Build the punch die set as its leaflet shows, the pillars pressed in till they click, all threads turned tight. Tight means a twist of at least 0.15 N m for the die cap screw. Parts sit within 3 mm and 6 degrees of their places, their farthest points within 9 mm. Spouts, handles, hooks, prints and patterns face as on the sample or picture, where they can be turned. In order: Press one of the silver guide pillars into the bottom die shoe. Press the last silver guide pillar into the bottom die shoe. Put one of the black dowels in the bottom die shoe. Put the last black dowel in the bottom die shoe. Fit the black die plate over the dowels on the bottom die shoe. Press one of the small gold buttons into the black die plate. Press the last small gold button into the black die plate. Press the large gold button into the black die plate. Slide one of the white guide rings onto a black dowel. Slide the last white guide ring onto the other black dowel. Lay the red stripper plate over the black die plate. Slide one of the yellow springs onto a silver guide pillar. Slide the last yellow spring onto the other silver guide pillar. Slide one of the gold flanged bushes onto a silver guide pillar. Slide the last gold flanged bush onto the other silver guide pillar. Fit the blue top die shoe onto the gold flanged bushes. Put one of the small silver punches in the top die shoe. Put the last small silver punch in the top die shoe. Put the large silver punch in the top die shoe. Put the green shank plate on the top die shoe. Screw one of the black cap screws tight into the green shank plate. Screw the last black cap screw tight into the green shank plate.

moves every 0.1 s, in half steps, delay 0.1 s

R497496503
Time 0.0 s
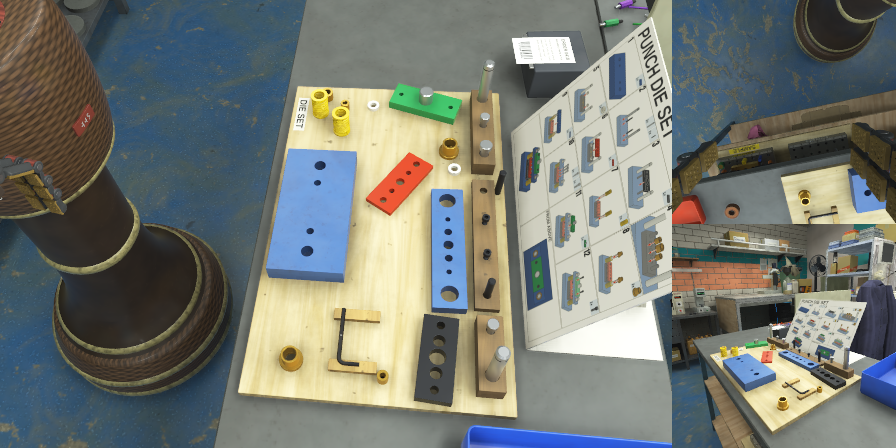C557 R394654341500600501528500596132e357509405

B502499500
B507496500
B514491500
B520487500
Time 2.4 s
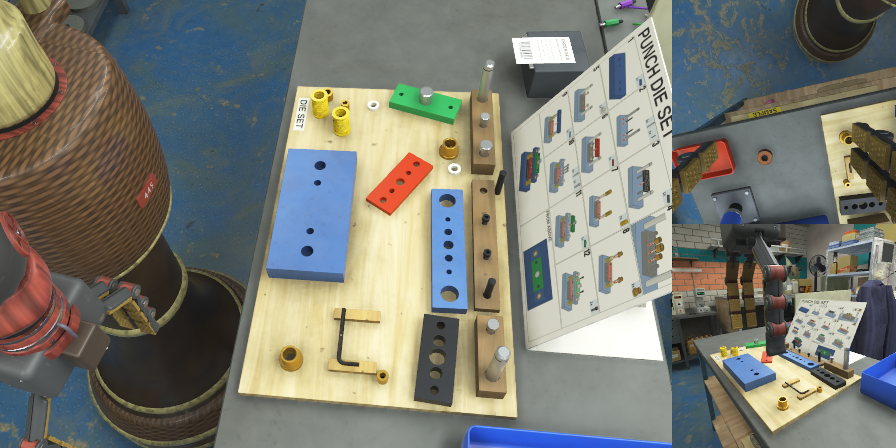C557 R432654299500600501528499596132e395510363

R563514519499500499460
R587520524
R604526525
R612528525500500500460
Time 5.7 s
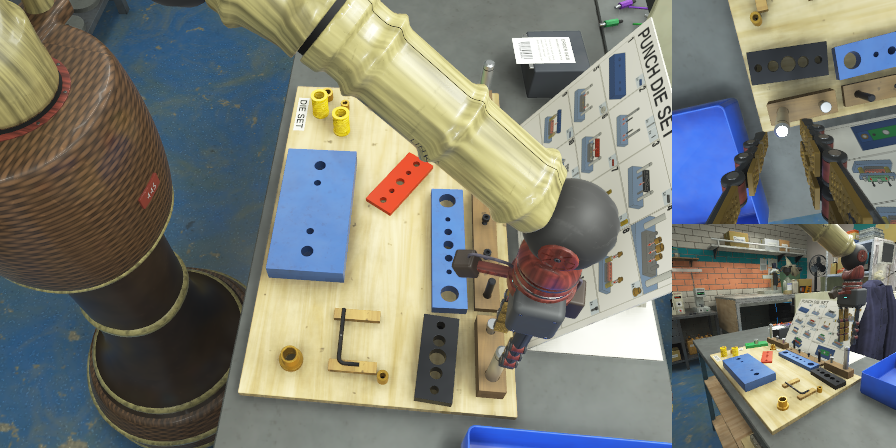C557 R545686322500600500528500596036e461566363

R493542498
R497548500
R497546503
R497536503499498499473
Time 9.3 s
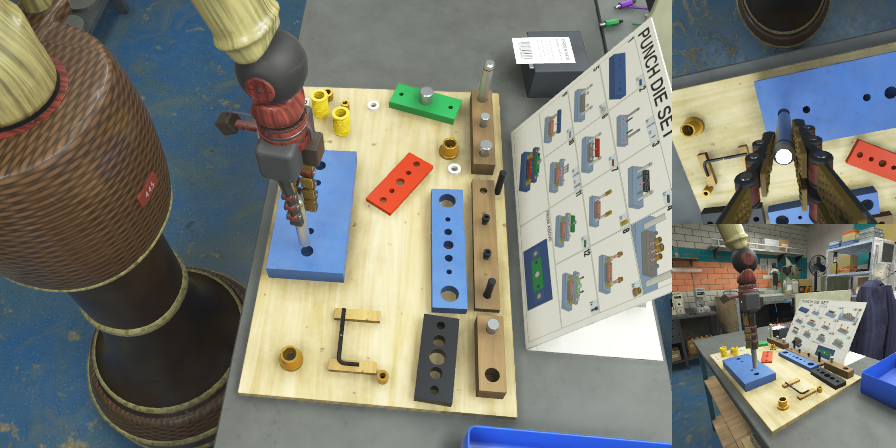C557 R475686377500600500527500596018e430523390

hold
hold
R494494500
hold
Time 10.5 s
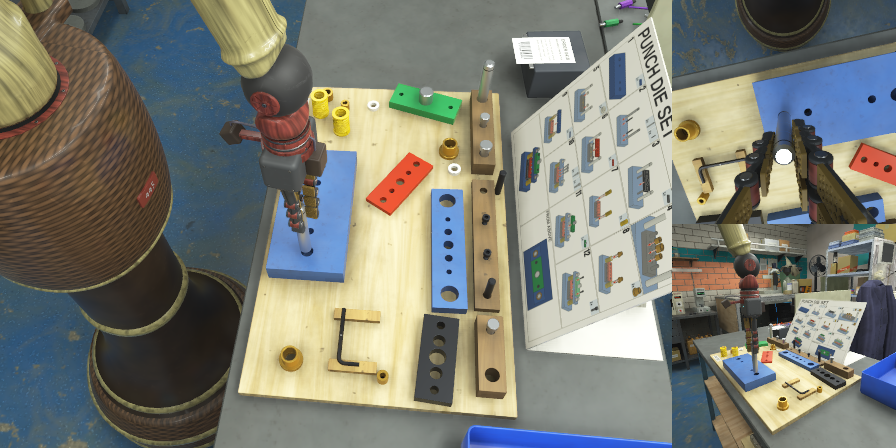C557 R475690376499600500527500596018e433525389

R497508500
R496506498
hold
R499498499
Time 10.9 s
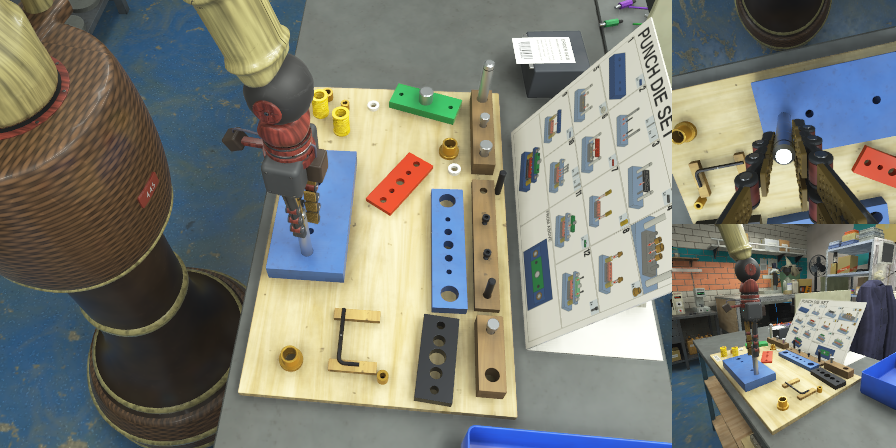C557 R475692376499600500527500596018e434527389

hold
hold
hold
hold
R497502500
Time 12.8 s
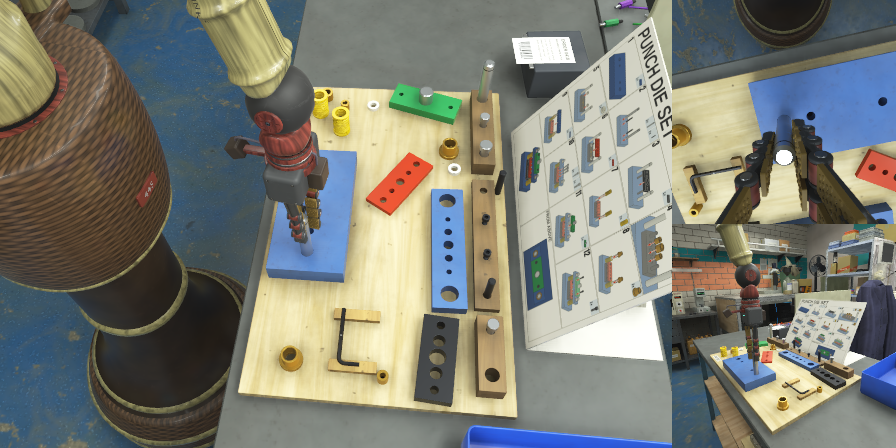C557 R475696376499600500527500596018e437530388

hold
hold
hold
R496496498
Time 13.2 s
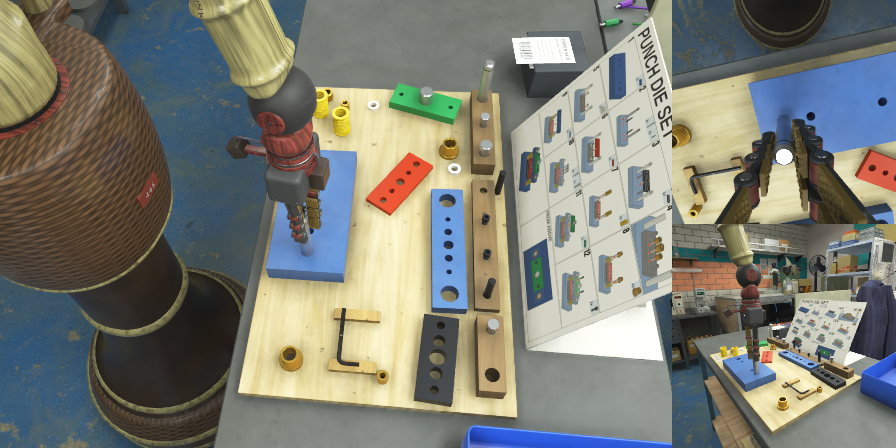C557 R475696376499600501527500596024e437530388

R496496498
hold
hold
hold
R497478500499500499500
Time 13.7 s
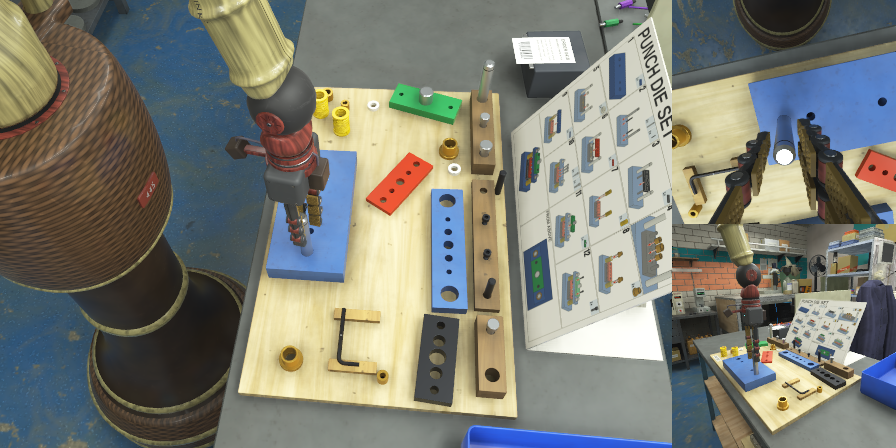C557 R475696376499600501527500596030e437530388

R499456499
R500422500
R505406509
R532420535
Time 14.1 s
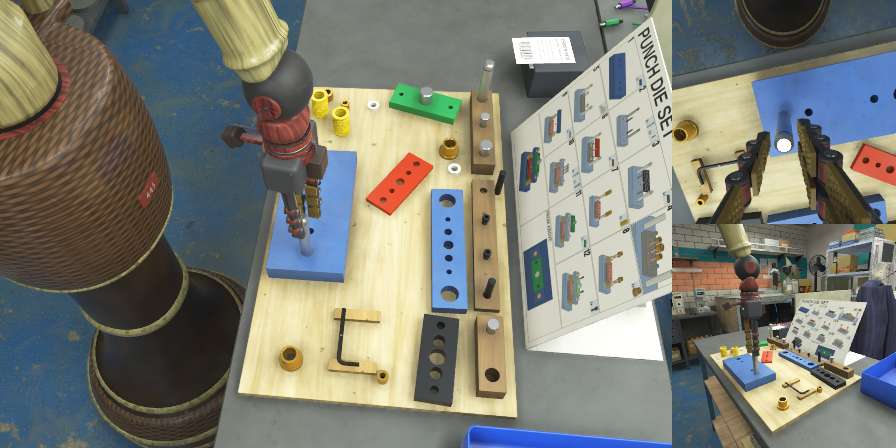C557 R476685377500600500527500596030e428520391

R562452565500500500506
R582482585
R588498590
R586502592
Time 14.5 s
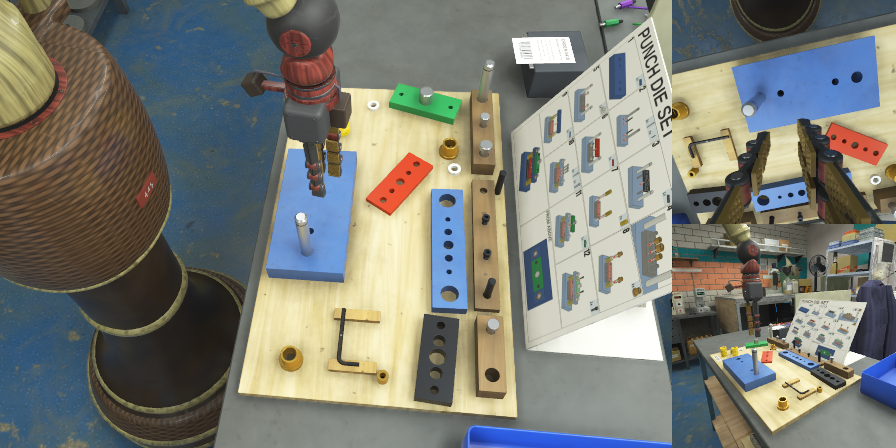C557 R489677390499600499527501596034e433521401

R585498590
R581498589
R581500589
R584500589
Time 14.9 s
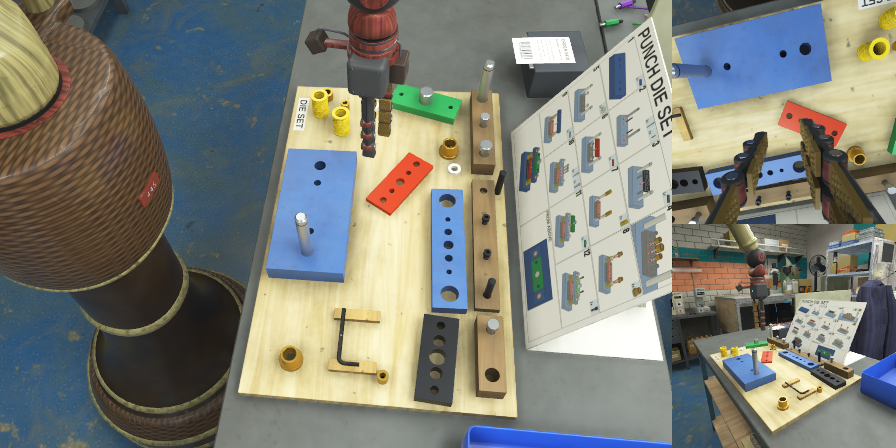C557 R508678410499600499527501596036e442527411

R585500590
R586500589
R585500588
R584500589
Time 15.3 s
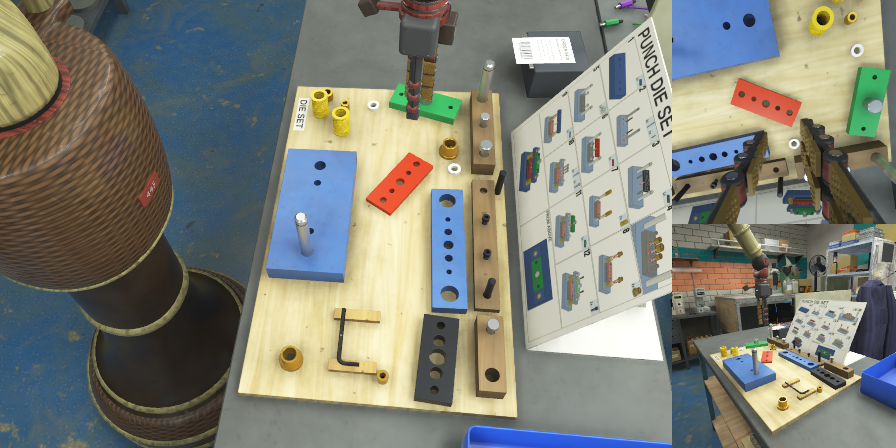C557 R527678429499600499527501596036e452537421

R584500589
R582500587
R581500586
R577504581
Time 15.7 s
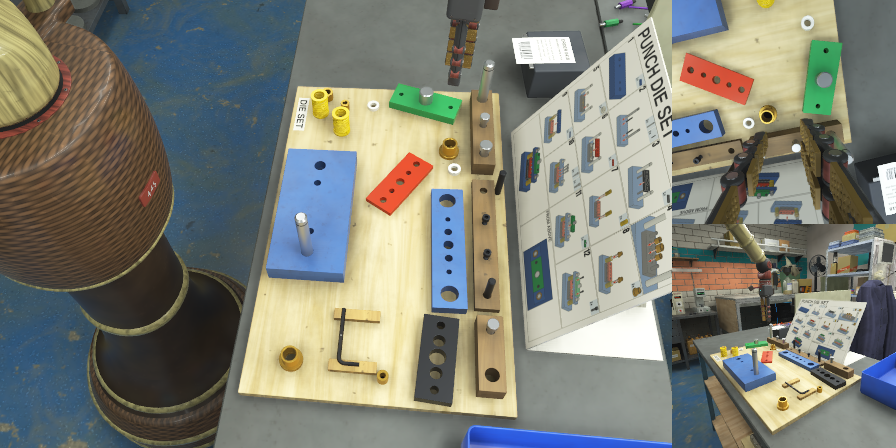C557 R545679448499600499527501596036e462551431

R569510573
R543522544
R518528519
R501516501
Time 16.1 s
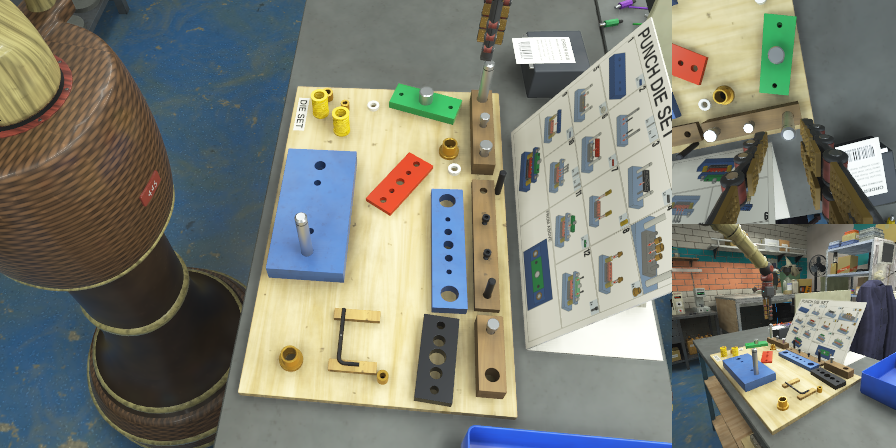C557 R558684461499600499527501596036e468564437

R497500497
hold
hold
R502512496
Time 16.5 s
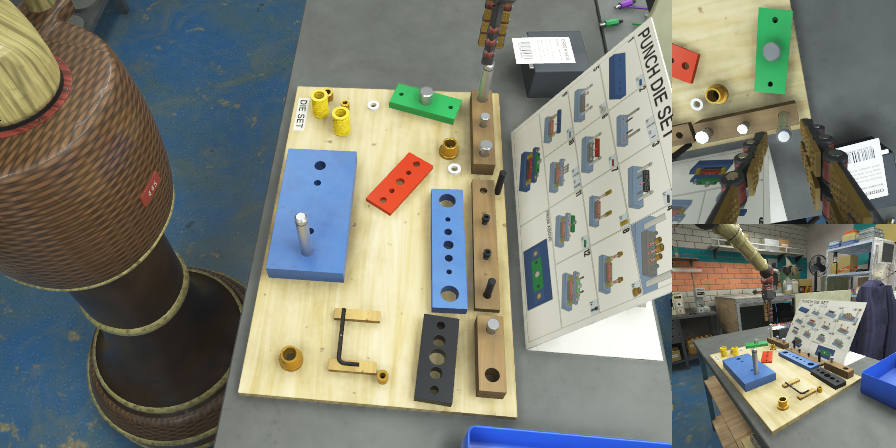C557 R558685461500600500527500596036e468565437

R505528493
R502544493
R499548496
R496546498
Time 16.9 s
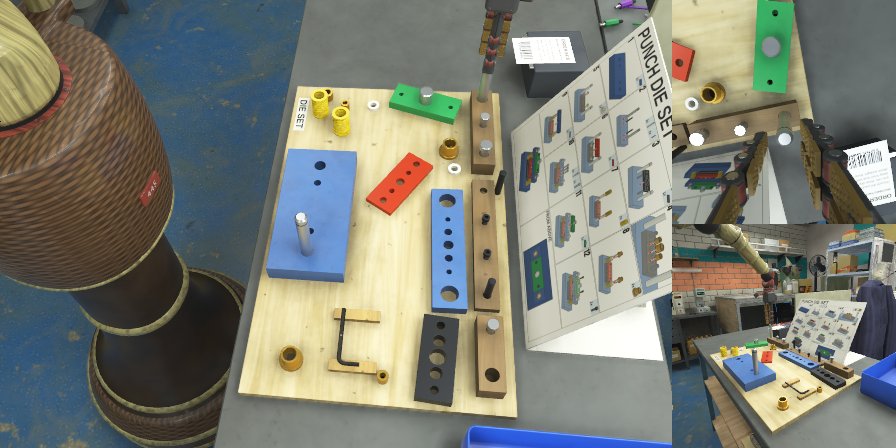C557 R559692461499600500527500596036e470571437

R494538500501500499473
R496524498
R494510497
R497500497
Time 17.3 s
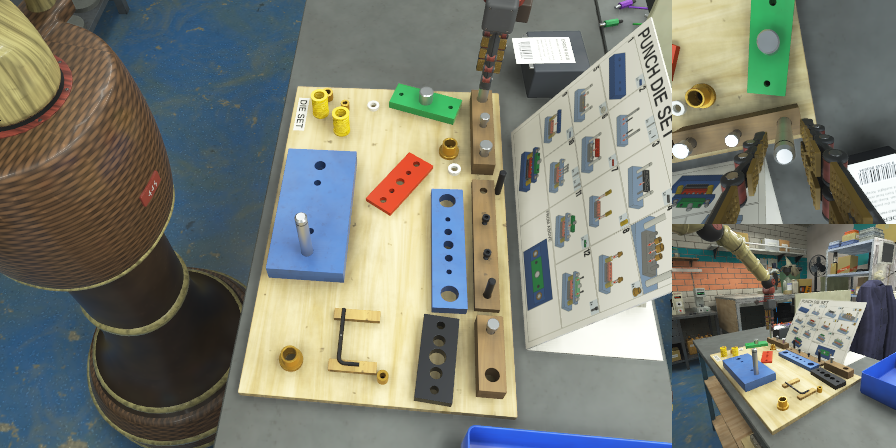C557 R559700460500600500527500596036e471575437

hold
hold
hold
hold
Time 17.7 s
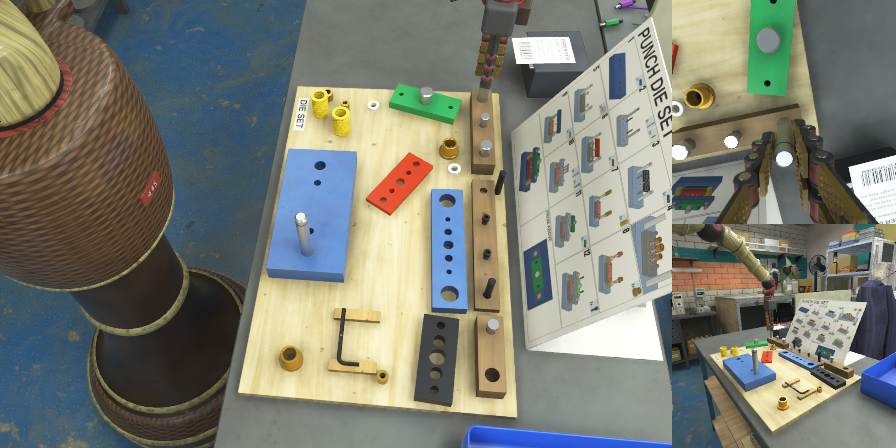C557 R559701460500600500527500596019e471575437

hold
hold
hold
R496494498
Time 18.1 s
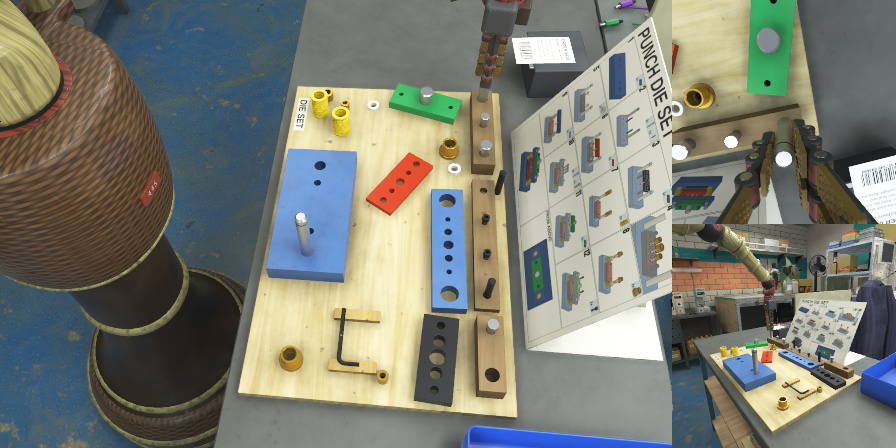C557 R559701460500600500527500596018e471575437

hold
hold
R496476498
R496456498
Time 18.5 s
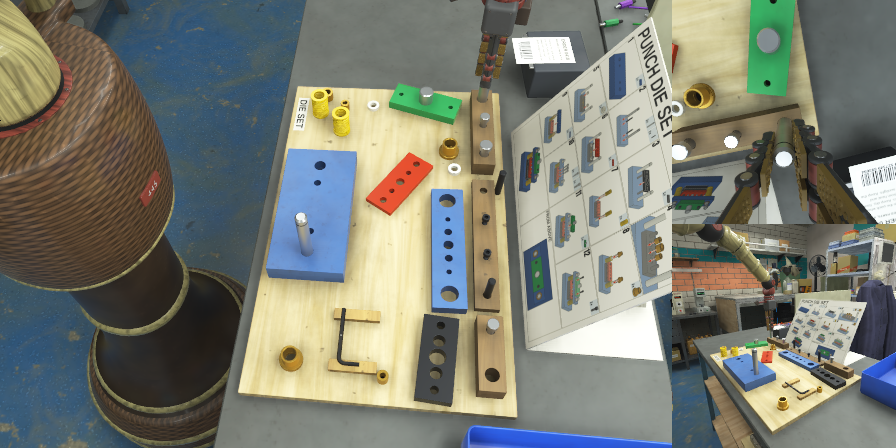C557 R559700460500600500527500596018e471574437

R496434498
R490428495
R471430486
R445442472
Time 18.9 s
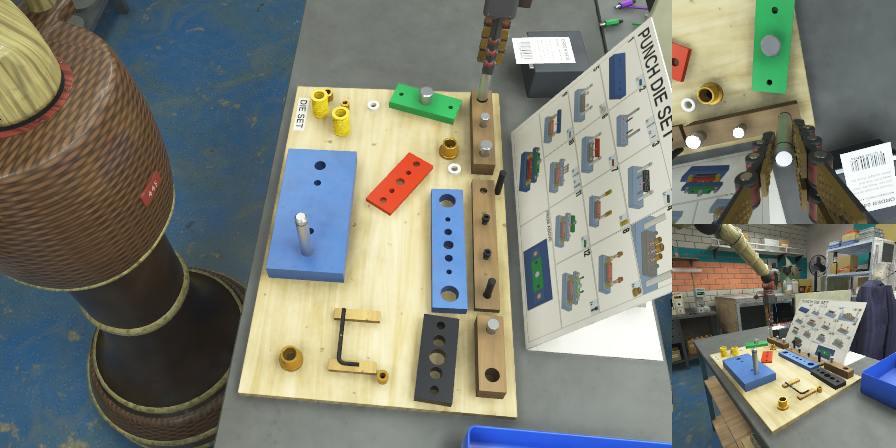C557 R558688460500600500527500596018e467563435

R416464458
R398480450
R389492447
R391494445
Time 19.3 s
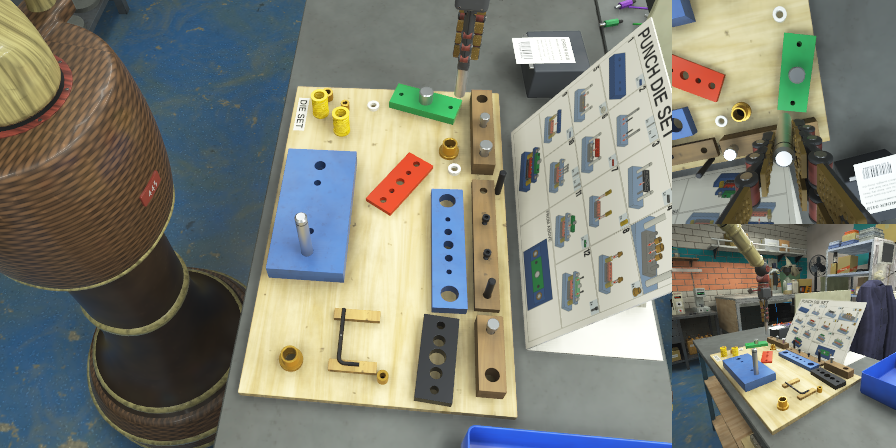C557 R540682451501600501527499596018e456545430

R391494445
R392494447
R392492447
R391494445
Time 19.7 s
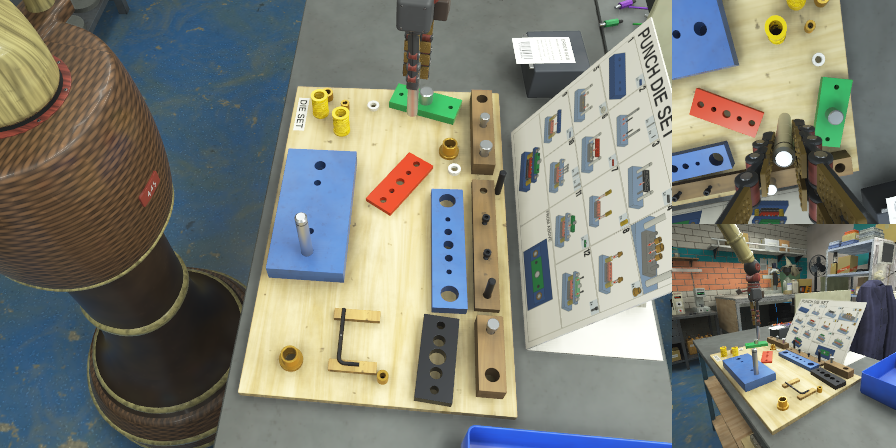C557 R517682440501600501527499596018e445532425

R391492445
R392492447
R398494450
R407496455
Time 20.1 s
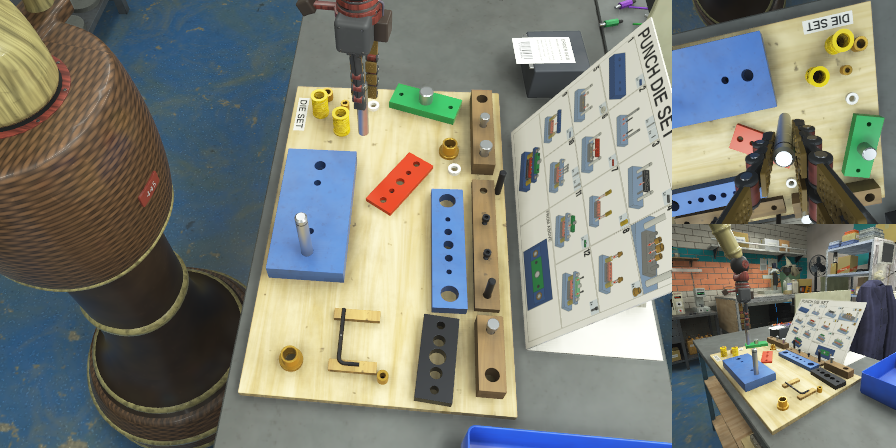C557 R494681429501600501527499596018e434523419

R427504464
R446514473499500501500
R470520484
R488518492
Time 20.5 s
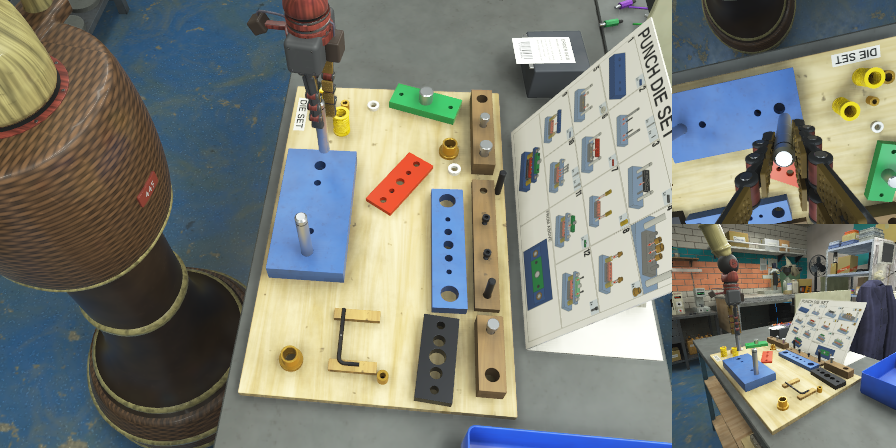C557 R480684422500600500527500596018e431522416

R496510498
R496500498
hold
hold
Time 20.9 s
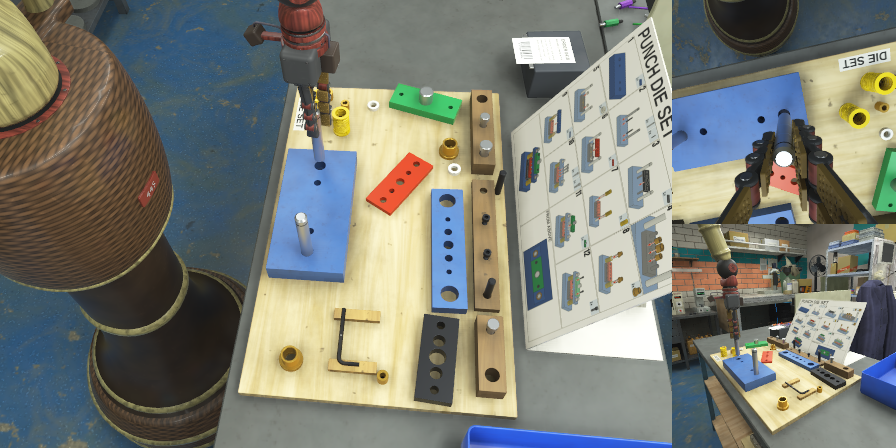C557 R480686422500600500527500596018e432523416

R499508499
R499522499
R499522499499500501500
R499512499
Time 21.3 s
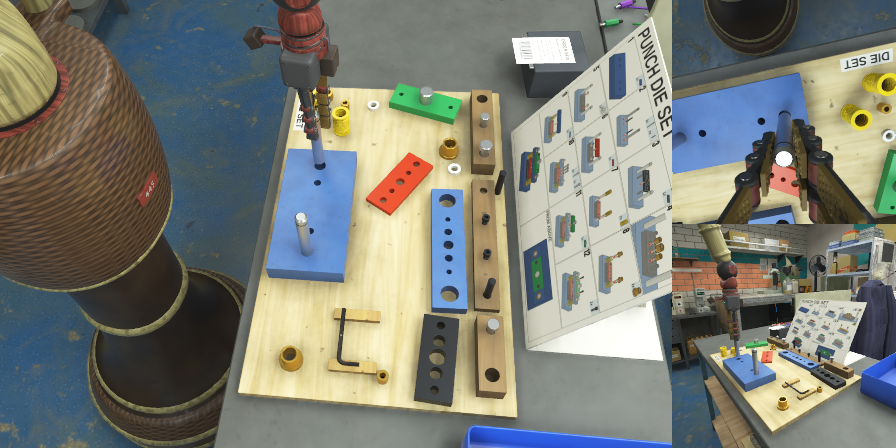C557 R479690422500600500527500596018e435526417

R497506500
R494506500
R496502498
hold
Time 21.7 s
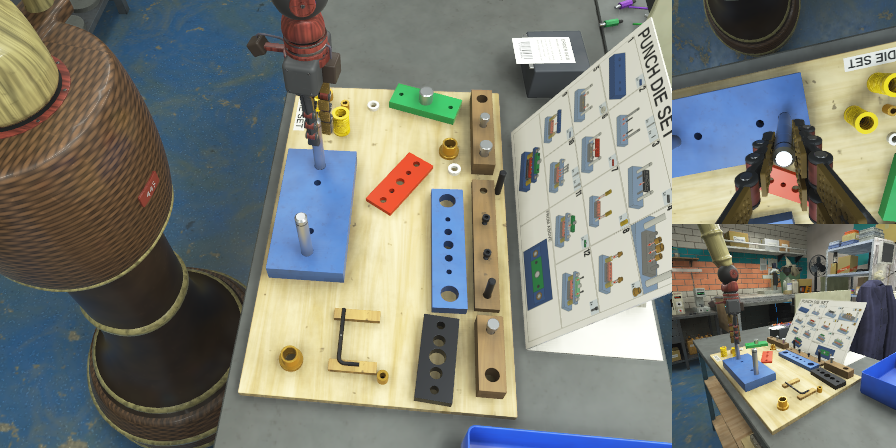C557 R479692422499600499527501596018e436527417

hold
hold
hold
R496502498
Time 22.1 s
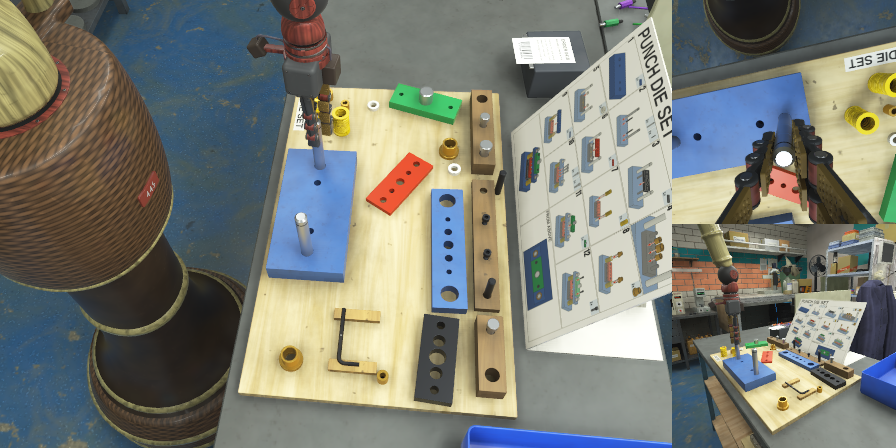C557 R480693422499600499527501596018e436527417

R496510498
R497514497
R499512499
R496512498
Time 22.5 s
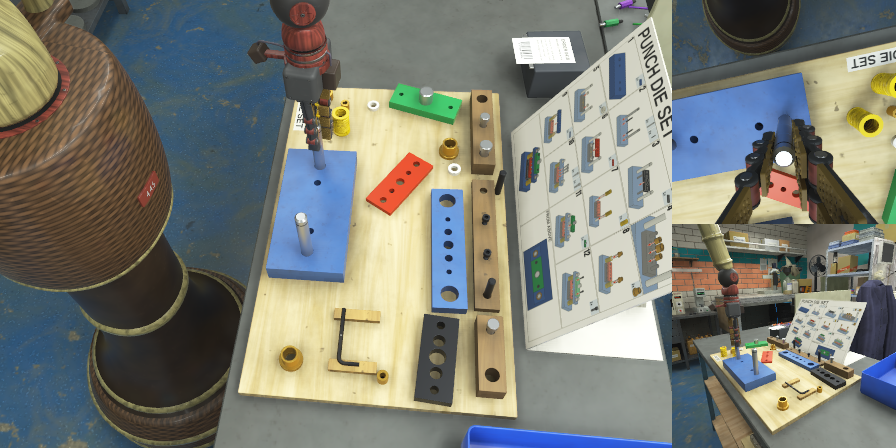C557 R480696422499600499527501596018e438530417

R493510498
R493512498
R492514497
hold
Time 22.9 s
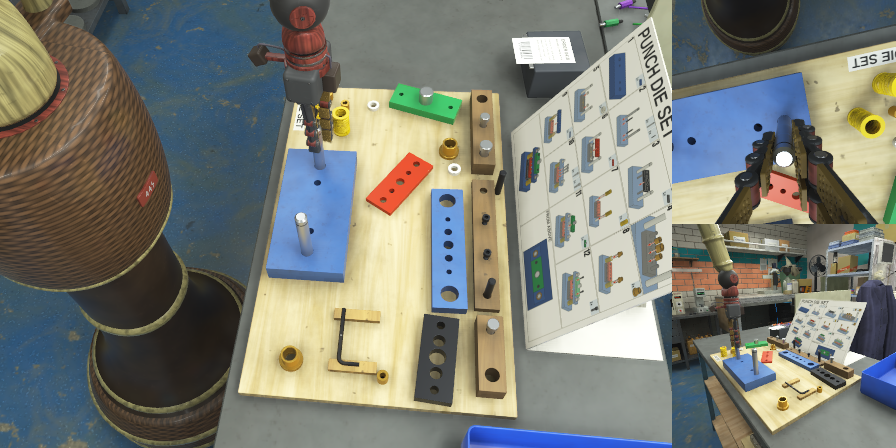C557 R480696422500600500527500596018e439530417

R492516497
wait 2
R494506497
R496500498500500500512
R497498497
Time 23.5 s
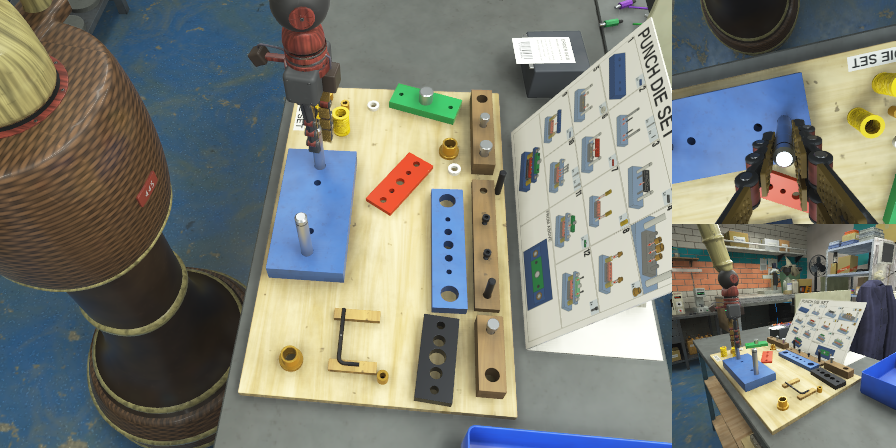C557 R480696422500600500527500596018e439530417

hold
hold
hold
hold
hold
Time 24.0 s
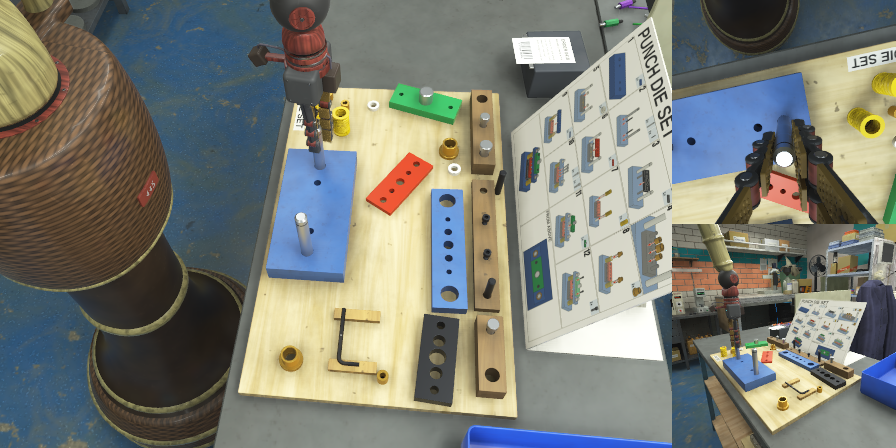C557 R480696422500600500527500596019e439530417

R496496498
hold
hold
hold
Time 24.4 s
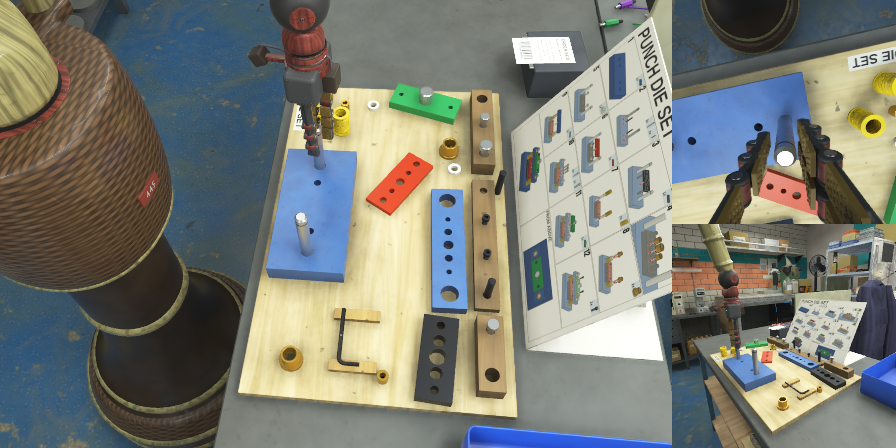C557 R480696422500600500527500596030e438530417

hold
R499498499
hold
R499498499
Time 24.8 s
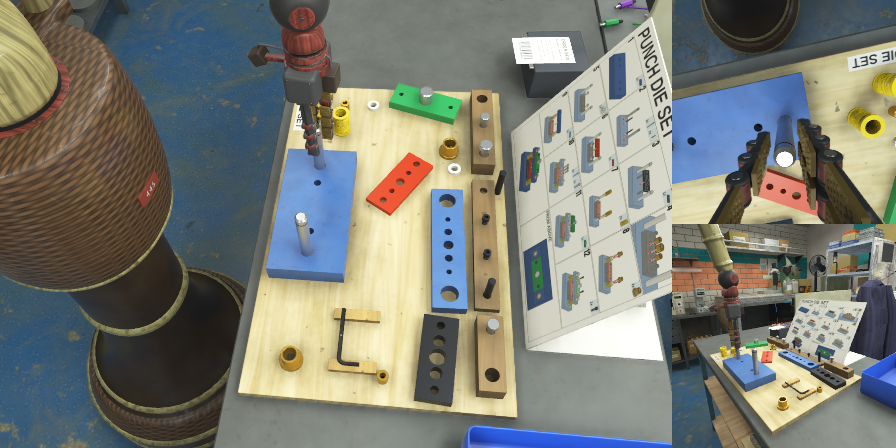C557 R480697422500600500527500596030e439530417

R499498499
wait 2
R499478499
R499454499
R504420499
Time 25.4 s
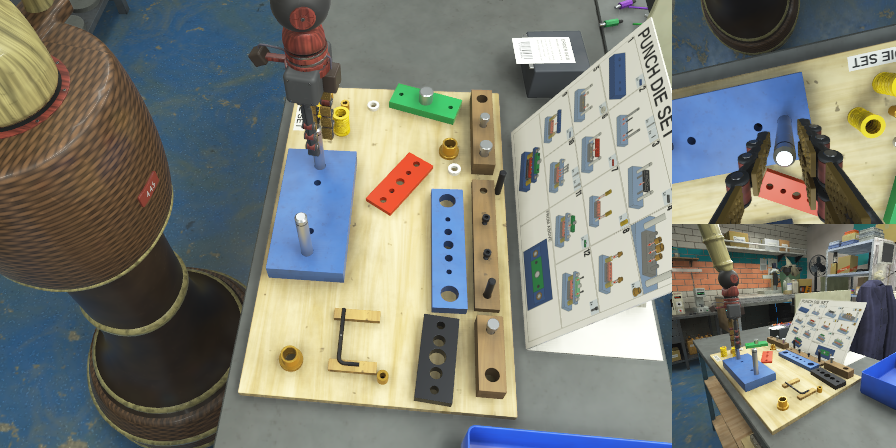C557 R480694422500600500527500596030e436527417

R517406495500496500497
R560438489500482500500
R600486482501468501500
R624518479500462503500
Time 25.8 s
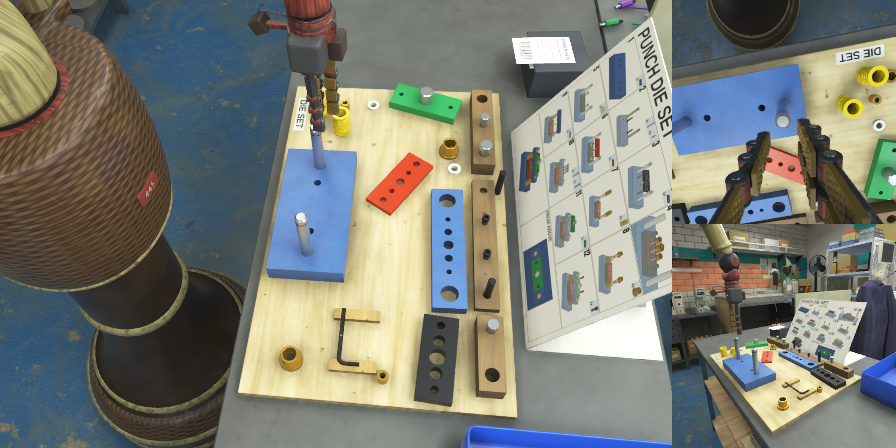C557 R488680420501600500519500598030e435524415

R630526479500460500500
R623524480499460499500
R617520480500460497500
R617520480500460497500
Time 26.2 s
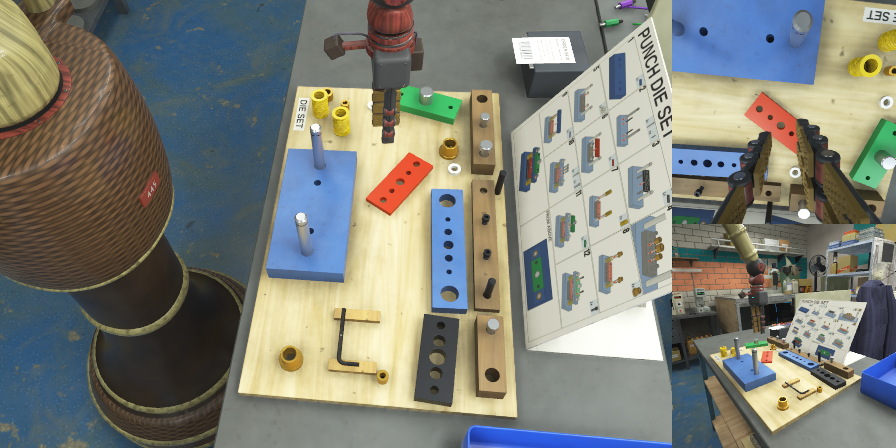C557 R516686416498600500490500599027e450537413

R619524479500460497500
R623524480499460496500
R623526480499460496500
R614528480500462497500
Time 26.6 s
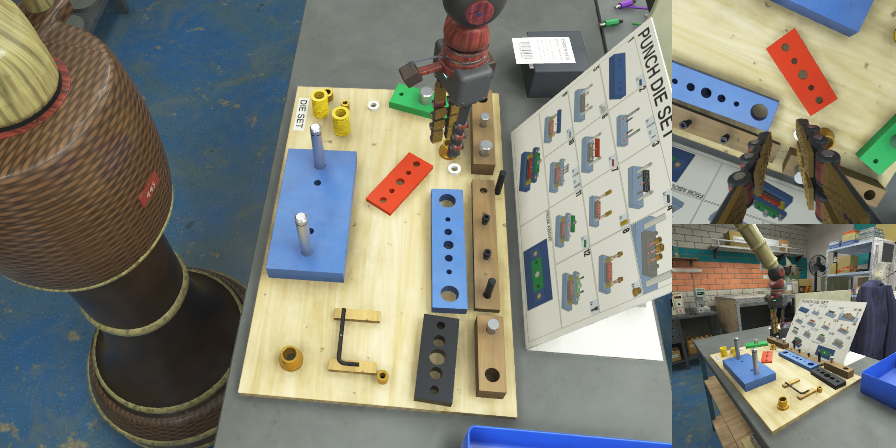C557 R542692412499600500461500592027e465555410

R597530482500468497500
R563532489500480497500
R526530496
R503518500
